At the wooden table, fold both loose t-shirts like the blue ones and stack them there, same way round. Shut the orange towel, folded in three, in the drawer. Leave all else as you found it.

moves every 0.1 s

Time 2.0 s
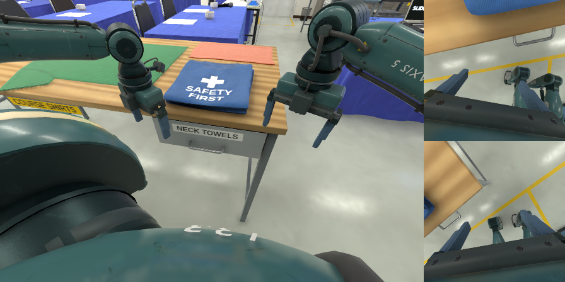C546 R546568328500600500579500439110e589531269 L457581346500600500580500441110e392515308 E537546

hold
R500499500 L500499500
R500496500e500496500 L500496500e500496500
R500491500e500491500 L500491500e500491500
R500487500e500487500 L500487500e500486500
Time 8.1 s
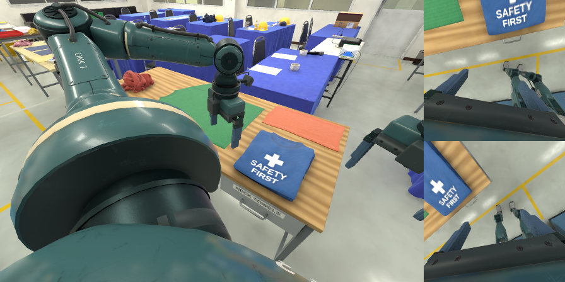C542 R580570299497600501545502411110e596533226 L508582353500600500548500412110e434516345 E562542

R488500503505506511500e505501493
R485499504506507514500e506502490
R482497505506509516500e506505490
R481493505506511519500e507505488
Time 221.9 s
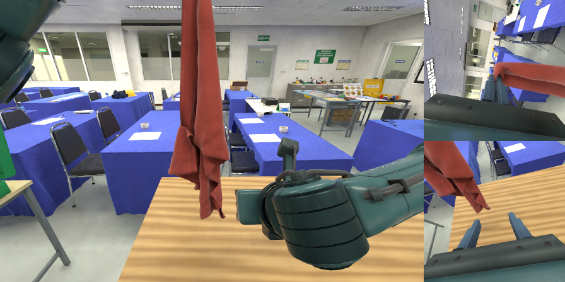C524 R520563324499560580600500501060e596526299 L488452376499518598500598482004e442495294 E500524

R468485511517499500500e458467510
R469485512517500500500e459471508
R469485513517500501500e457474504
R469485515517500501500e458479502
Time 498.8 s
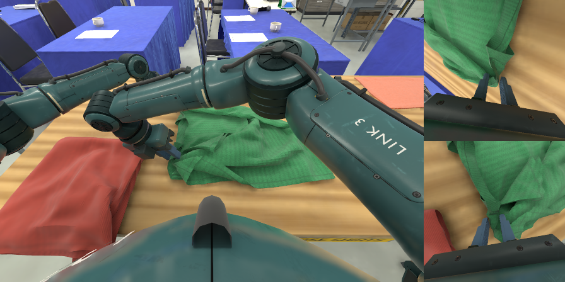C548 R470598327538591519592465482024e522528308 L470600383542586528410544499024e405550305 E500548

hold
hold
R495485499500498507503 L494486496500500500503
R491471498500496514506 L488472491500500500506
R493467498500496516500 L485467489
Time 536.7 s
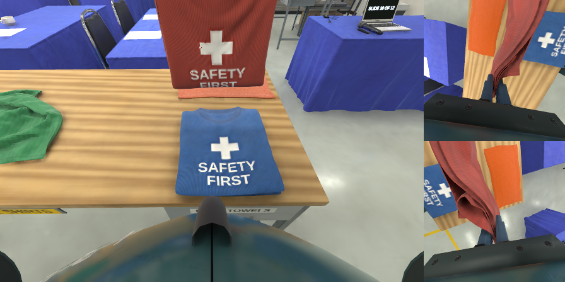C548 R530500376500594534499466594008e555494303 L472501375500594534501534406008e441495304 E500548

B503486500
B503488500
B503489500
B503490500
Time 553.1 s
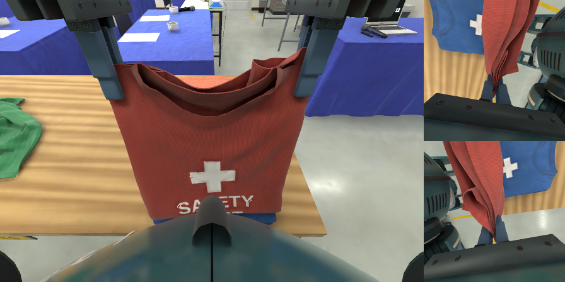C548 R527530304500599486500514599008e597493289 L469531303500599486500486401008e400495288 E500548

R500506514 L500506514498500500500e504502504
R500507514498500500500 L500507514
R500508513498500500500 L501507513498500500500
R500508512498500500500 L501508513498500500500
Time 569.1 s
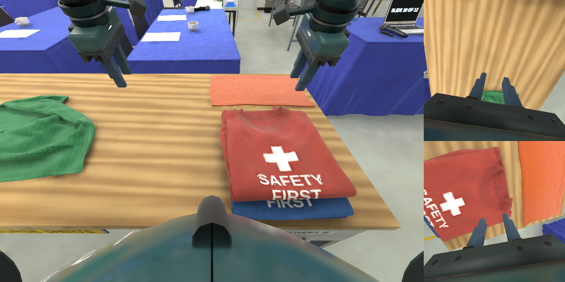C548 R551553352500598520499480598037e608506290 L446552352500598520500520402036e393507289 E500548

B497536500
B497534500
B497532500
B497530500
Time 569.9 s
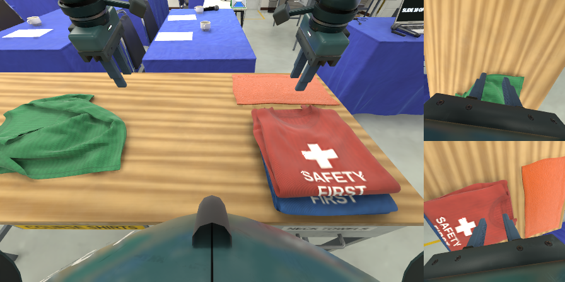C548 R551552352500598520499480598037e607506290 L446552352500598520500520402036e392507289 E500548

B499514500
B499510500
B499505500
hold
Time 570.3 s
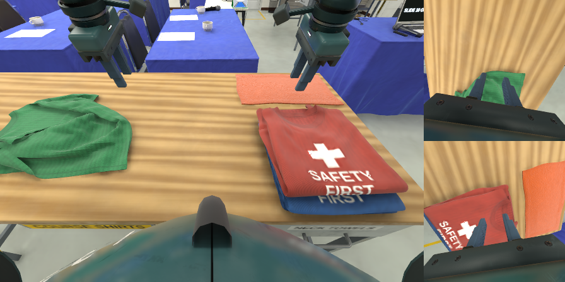C548 R551552352500598520499480598037e606506290 L446552352500598521500521402036e391507289 E500548

B500501500
B501504500
B501506500
B500508500
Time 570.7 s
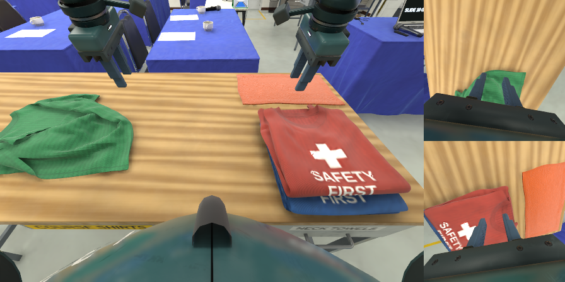C548 R551553352500598520499480598037e607506290 L446553352500598520500520402036e392507289 E500548

B500510500
B500512500
B501514500
B501515500
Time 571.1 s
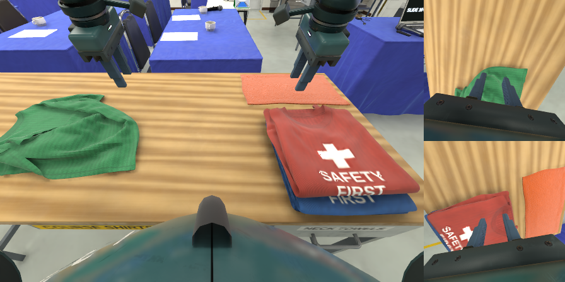C548 R551553352500598520499480598037e607506290 L446552352500598521500521402036e392507289 E500548

B501517500
B500519500
B500522500
B501523500
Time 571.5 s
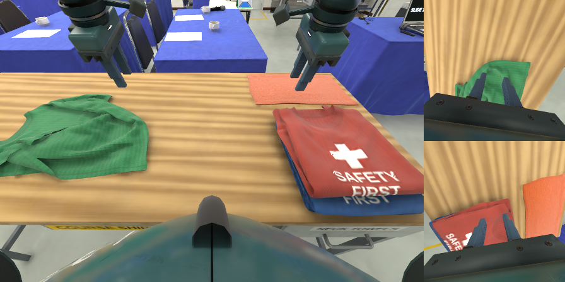C548 R551553352500598520499480598037e606506290 L446552352500598520500520402036e391507289 E500548

B501524500
B501526500
B501528500
B501529500
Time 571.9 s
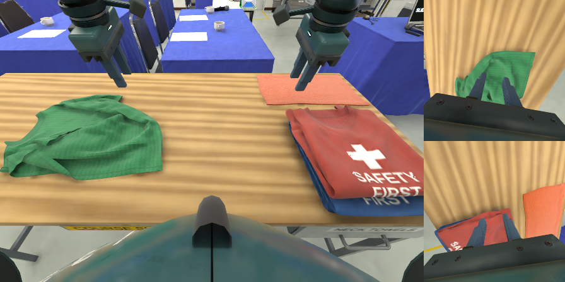C548 R551553352500598520499480598037e608506290 L446552352500598520500520402036e393507289 E500548

B501531500
B501532500
B502533500
B502534500
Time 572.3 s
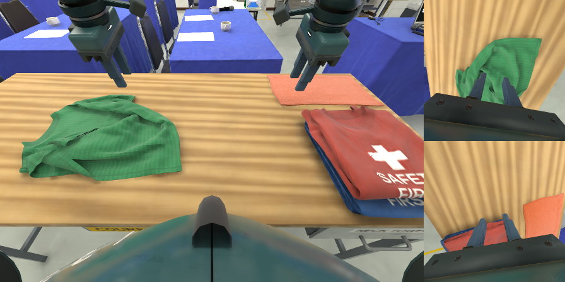C548 R551552352500598520499480598037e606506290 L446552352500598521500521402036e391507289 E500548

B501535500
B501536500
B501537500
B501538500
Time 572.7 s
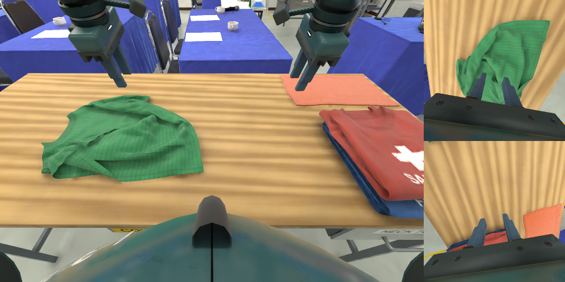C548 R551553352500598520499480598037e608506290 L446552352500598520500520402036e393507289 E500548

B502539500
B502539500
B501539500
B501540500
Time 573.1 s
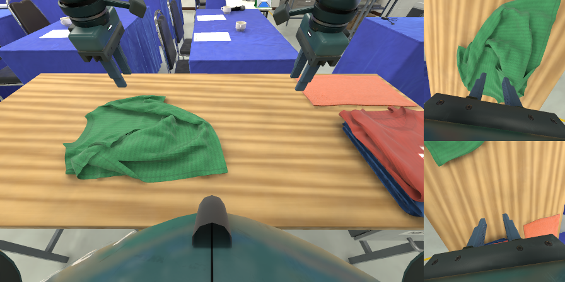C548 R551553352500598520499480598037e606506290 L446553352500598520500520402036e391507289 E500548

B502540500
B502540500
B501540500
B501540500
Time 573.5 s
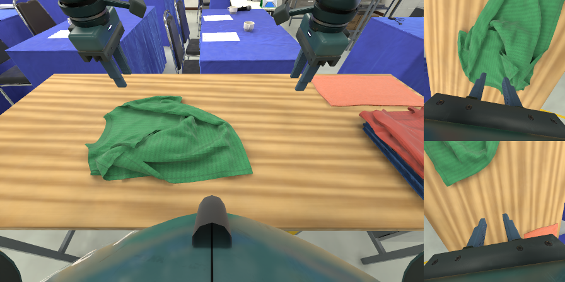C548 R551553352500598520499480598037e609506290 L446552352500598520500520402036e394507289 E500548

B501540500
B502540500
B502539500
B501538500
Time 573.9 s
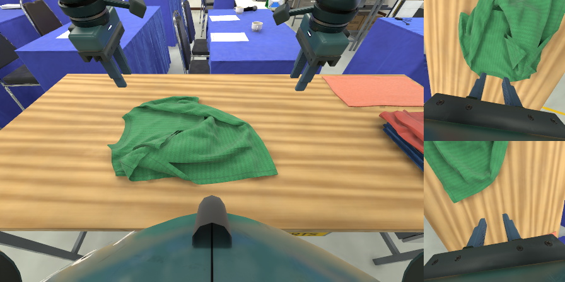C548 R551553352500598520499480598037e609506290 L446553352500598520500520402036e394507289 E500548

B501538500
B501537500
B502537500
B502536500
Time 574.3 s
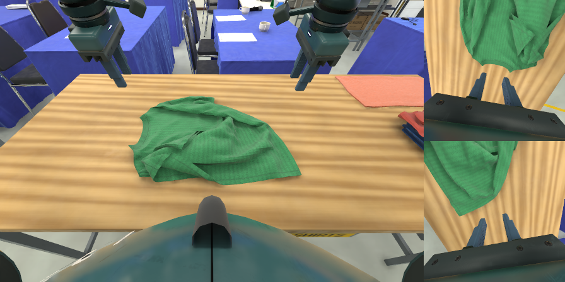C548 R551553352500598520499480598037e608506290 L446552352500598520500520402036e393507289 E500548

B501534500
B501533500
B501532500
B501531500
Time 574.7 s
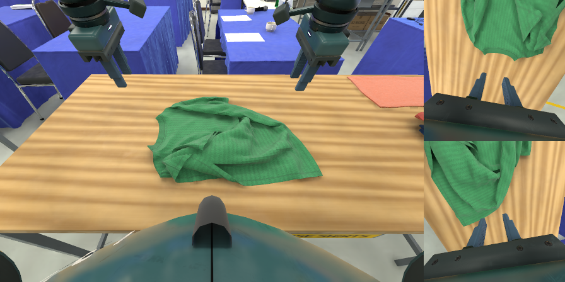C548 R551553352500598520499480598037e608506290 L446553352500598520500520402036e393507289 E500548

B501529501
B501528501
B501526500
B501525499
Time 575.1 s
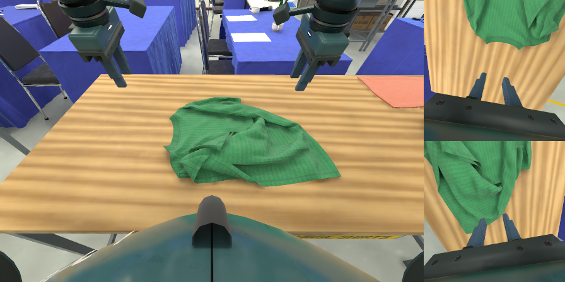C548 R551552352500598520499480598037e608506290 L446553352500598520500520402036e393507289 E500548

B501523500
B501521500
B501519500
B500518500
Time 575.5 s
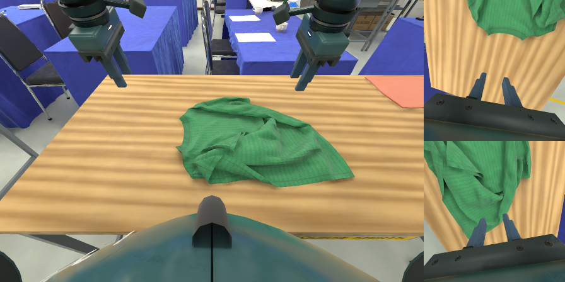C548 R551553352500598520499480598037e606506290 L446552352500598520500520402036e391507289 E500548

B500516500
B500514500
B501511500
B501509500
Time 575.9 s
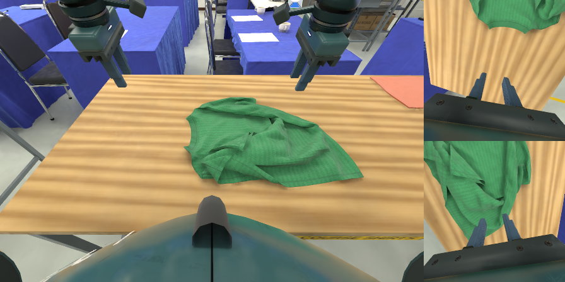C548 R551552352500598520499480598037e607506290 L446552352500598521500521402036e392507289 E500548

B500508500
B500506500
B500503500
hold
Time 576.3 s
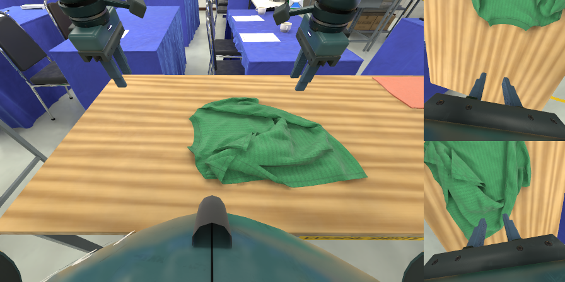C548 R551553352500598520499480598037e606506290 L446553352500598520500520402036e391507289 E500548

hold
hold
hold
R490503494499507501500 L507505512501495499500
R480506488499514502497 L514509524501489497500
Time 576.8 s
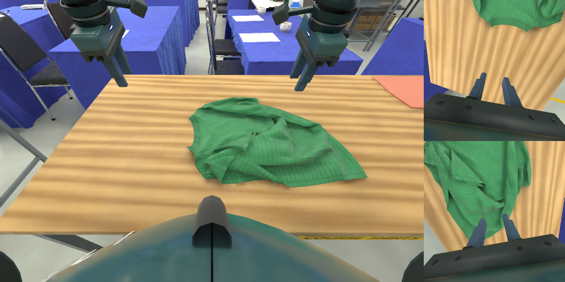C548 R549553351500598520504480598037e606506291 L447553354500598521503521402036e393507291 E500548

R475508486498517502500 L516512528501487497500
R475508486498517502500 L516511527502488497500
R475509486498516502500 L517511525502488497500
R475510487498516502500e486494507 L517512524502487497500
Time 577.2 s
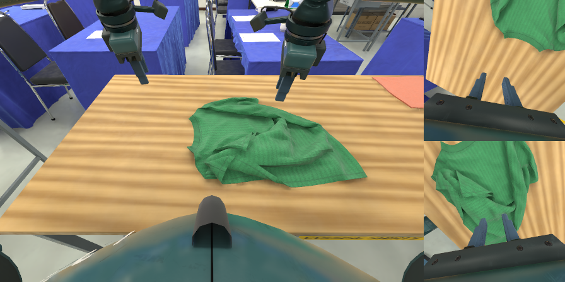C548 R540556346501598517526483595034e601504294 L453558365501597523520522405036e402509299 E500548

R475511488498517503500e485493508 L517512524502487497500e522502513
R475511489499517503497 L516513523502488497500
R474512489498516502500 L517513521502488497500
R474513489498516502500 L517514520501488496500
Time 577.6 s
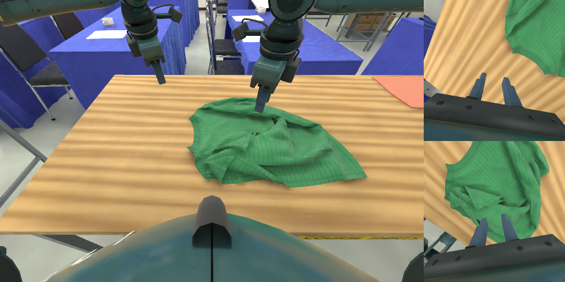C548 R527562340501599513552488585031e593502298 L462564376500597525541523412036e411511305 E500548

R474513490499517503500 L517513520502488496500
R474513490499517503500 L517514518502487497500
R473514491498517502500e477498510 L517514517502488497500
R473515492498516501500e474498510 L517515517502489497500
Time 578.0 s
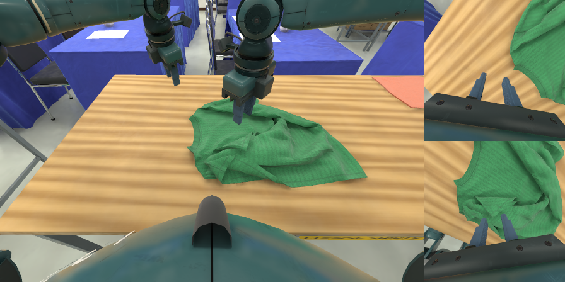C548 R515568335501599510572493569031e584502302 L469570384500596528558522422036e421515310 E500548

R473516492498516501500e474500510 L517515516502489496500
R473517493497517501500 L518516515502488496500
R472517493497517501500 L518516514502488496500
R472519493498516501500 L518517514502489497500
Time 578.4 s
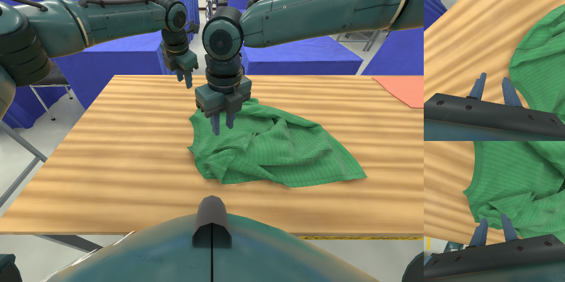C548 R503576332501600505587496548031e572503307 L477577390501595530572520434036e431520313 E500548

R472520494498516501500 L518517513502489497500
R472521494498517501497e471508507 L518518512502489496500
R471522494498517501500e470508506 L518518511502489496500
R472520495498515501500e473510505 L517517509502489497500
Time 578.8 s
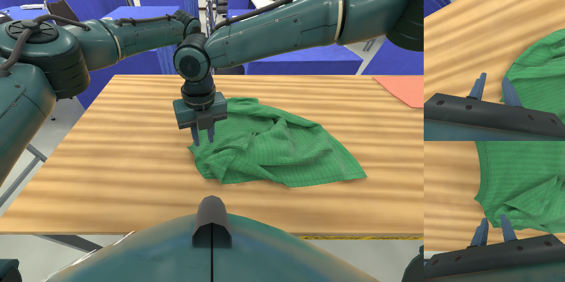C548 R490585329501600501597499525028e559507310 L485585396501594533583518447036e442526315 E500548

R483512497499509501500 L510511506502493498500
L503503502501498499500
R500500500 L500499500
hold
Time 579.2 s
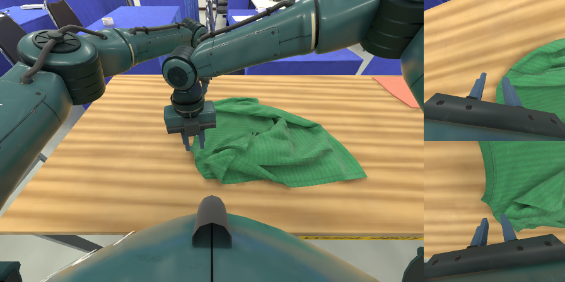C548 R486588328500600500599500517028e555508311 L488588397500594534587517453036e446528316 E500548

hold
hold
R499503494500498499500 L504504497498506496497
R498507489501497498500 L508509494496511492495
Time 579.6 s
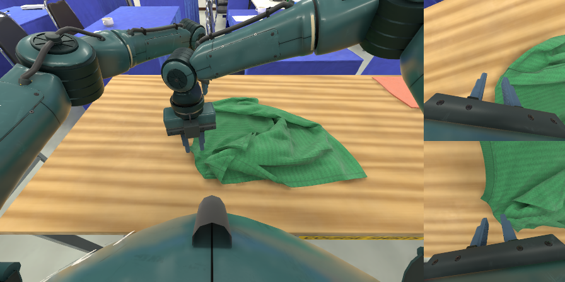C548 R486589327501600500598499519028e555508311 L489589396506595532584512447031e445529316 E500548

R497510488501496497500 L509511493496513491500
R498510489501496497500 L509511494496514491500
R499511492501496497500 L508512496495514491500
R500512494500496497500 L506514497495512491500
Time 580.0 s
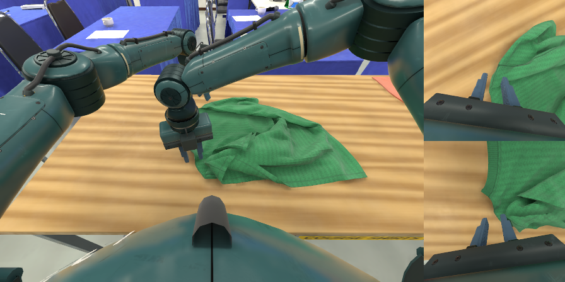C548 R485594322506600502597494524028e551509311 L492594394524594522572497431031e442535316 E500548

R501513497 L505514499497508494500
R501514499 L504515500499504498497
R503515500 L504516501
R503515500e498504501 L502516503
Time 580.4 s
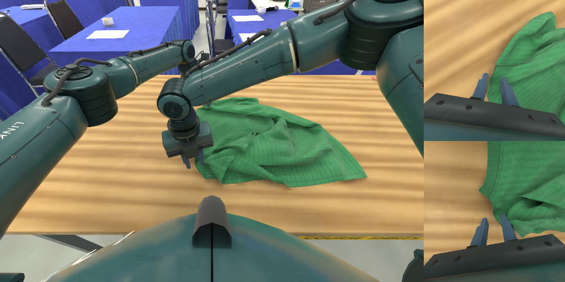C548 R486600322507600501596493525028e550512312 L494601394529594519568494427028e445540316 E500548

R502510500 L501509503
L500503501
hold
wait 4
R501501500
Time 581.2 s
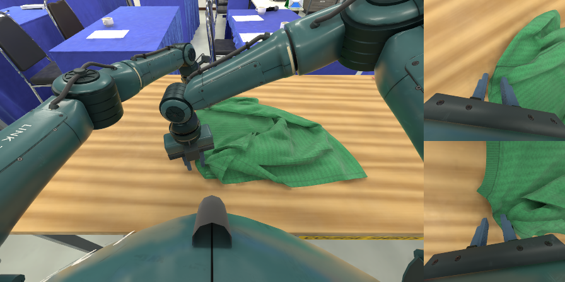C548 R486602322507600502596493525028e549513312 L494603394529594519568494427028e447542316 E500548

R501503500 L500500500500500499500
R500503500
R500503500 L500500500500500500500
R500502500
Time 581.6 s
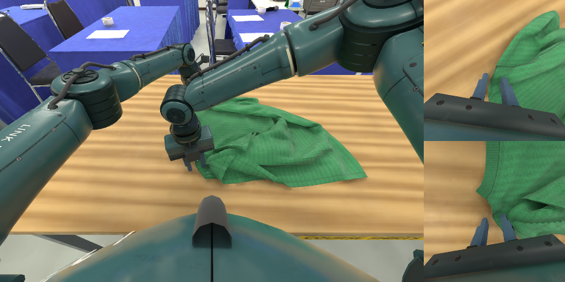C548 R486603322507600501596493525028e549513312 L494603394529594519568493427028e447542316 E500548

R500502500501500500496
R501503500
R502502500500500500496
R502502500
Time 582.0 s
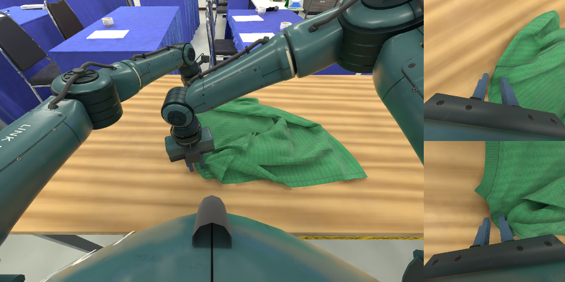C548 R487603322506600502597493525020e549513312 L494603394529594519568494427028e447542316 E500548

R502502501500500500496
R502503501
R502502501500500499496
hold
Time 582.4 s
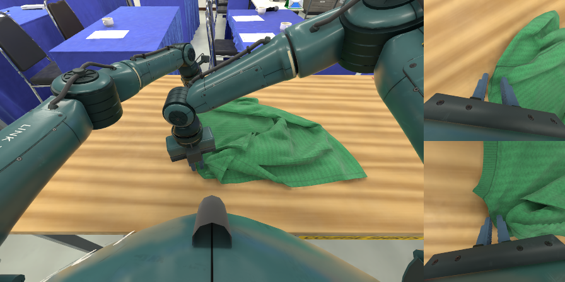C548 R487604322507600503596493525012e550513313 L494603394529594519568494427028e447542316 E500548

R502502500499500500497
hold
R501503500500500500497
R502503500
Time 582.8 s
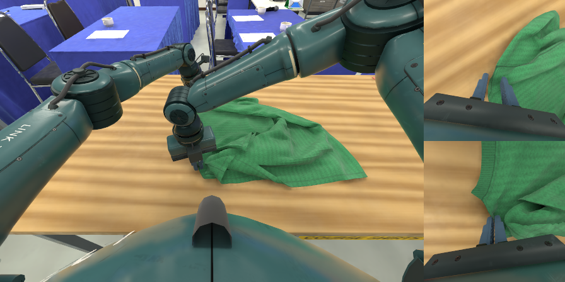C548 R488603322507600502597493525003e550513313 L494603394529594519568494427028e447542316 E500548

hold
R501502500
R502502500
hold
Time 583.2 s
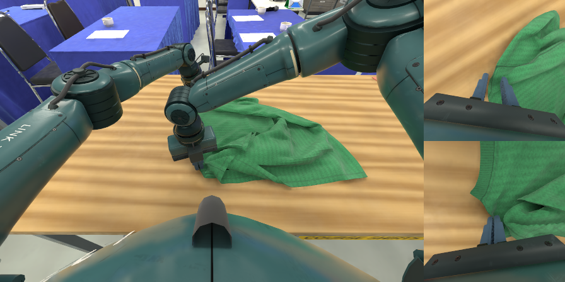C548 R488603323507600502597493525003e551513313 L494603394529594519568493427028e447542316 E500548

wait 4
L500501500
L500502500
hold
L501502501
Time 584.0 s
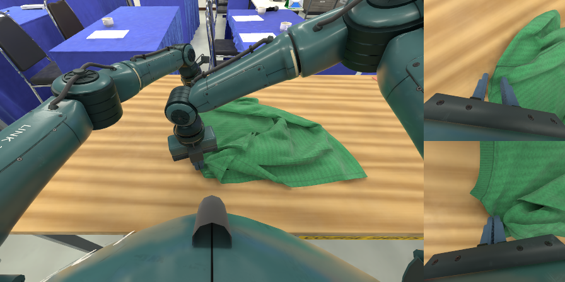C548 R488603323507600502596493525003e551513313 L494603394529594519568493427028e447542316 E500548

hold
hold
L500501500500500500496
L501502500
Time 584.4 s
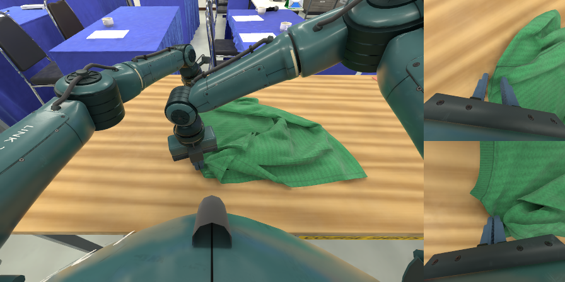C548 R488603323507600502596493525003e551513313 L494604394529594519568493427026e448543316 E500548

L501502500500500500494
L501501500
L501501499500500500496
L501502499
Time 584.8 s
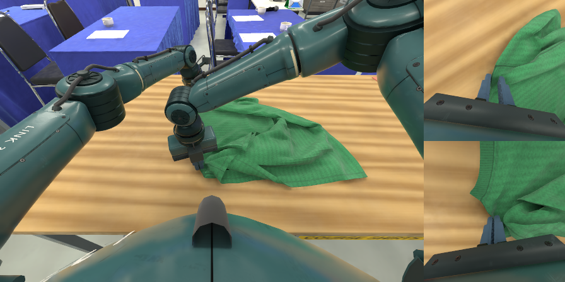C548 R488603323507600502596493525003e551513313 L495604394529594519568493427016e448543316 E500548

L501502500500500500496
hold
L502501499500500500497
L502502499
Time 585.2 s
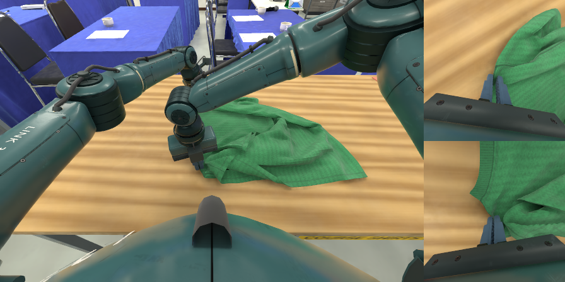C548 R488603323507600502596493525003e551513313 L495605394529594519568493427009e448543316 E500548

L501502500500500500497
L501502499
L501502499
L501502500
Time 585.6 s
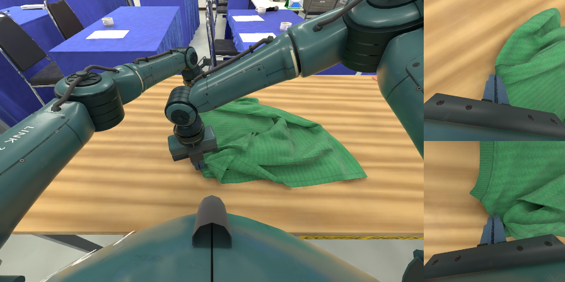C548 R488603323507600503596493525003e551513313 L496605394529594519568494427003e448543316 E500548

L502503500
hold
hold
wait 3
R501494499499501500500 L500494500500496500500
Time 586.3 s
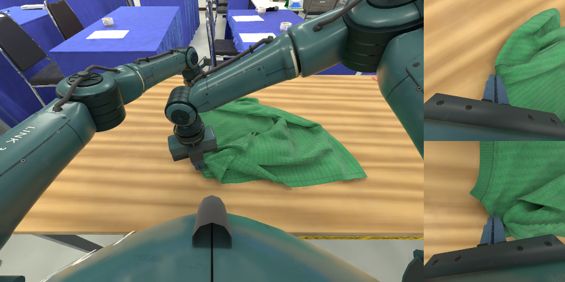C548 R488603323507600503596493525003e551513313 L496605394529594519568494427003e448543316 E500548

R503486499499503500500 L500486500499492500500
R503481499500504500500 L500480501500491500500
R503480499500504500500 L500480500500492500500
R502480500499504500500 L500480501500492500500
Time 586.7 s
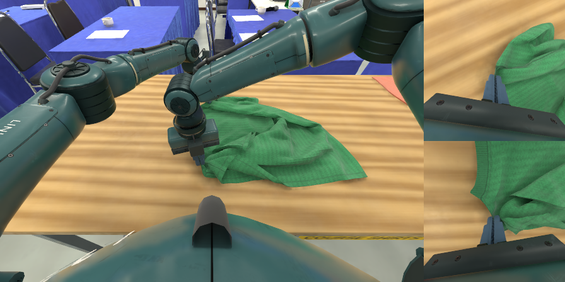C548 R489597322507600502597493521003e553509311 L496598394527594522576494435003e444538316 E500548

R503480500499504500500 L500481501499491500500
R503480499500504500500 L500480500499491500500
R502482499500504499500e503487495 L500482500500492500500
R501488500 L500489501
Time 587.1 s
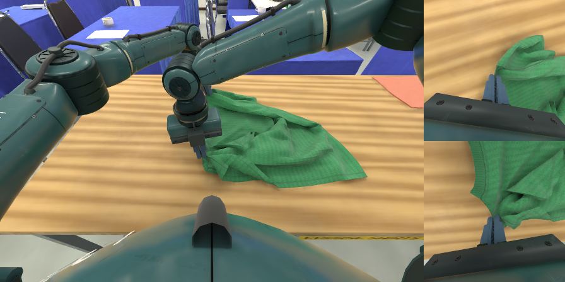C548 R491588322507600500599493514003e556505310 L496589394524594526584493447003e443534316 E500548

L500497500
hold
hold
hold
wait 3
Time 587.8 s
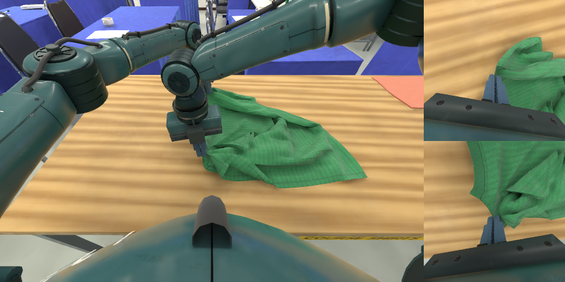C548 R491587322507600500599493514003e556504309 L496588394523594526585493447003e443533316 E500548

R503490498500501500500 L502490499500498499500
R506480497 L504481498501496499500
R507476496501502500500 L505476498502495499500
R507477496501502500500 L505478498501495498500
